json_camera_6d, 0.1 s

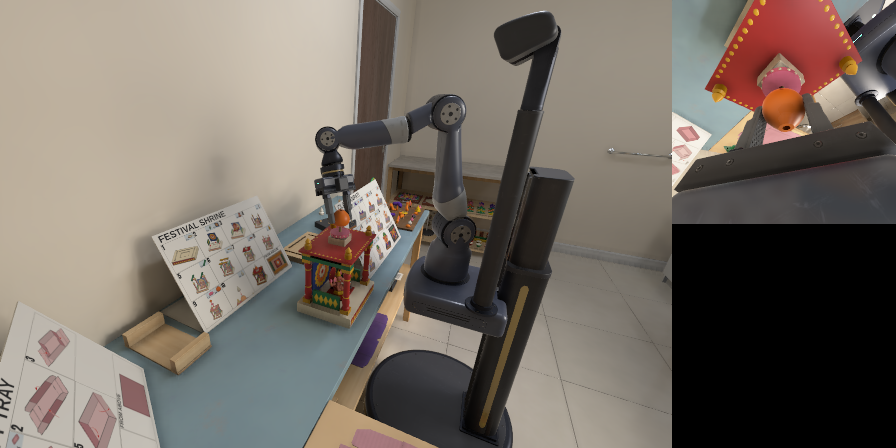R 13 -19 918, 16 98 10, 82 -19 54, 51. Base. Camera 632, 3 -92 -39
{"arm": {"position": [0.013, -0.019, 0.918], "rotation": [-0.553, 0.006, 0.833, 0.817, -0.190, 0.544], "gripper": 0.051}, "base": [0.000, 0.000, 0.000]}

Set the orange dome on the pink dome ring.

{"arm": {"position": [0.012, -0.002, 0.926], "rotation": [-0.553, 0.005, 0.833, 0.817, -0.190, 0.544], "gripper": 0.041}, "base": [0.000, 0.000, 0.000]}
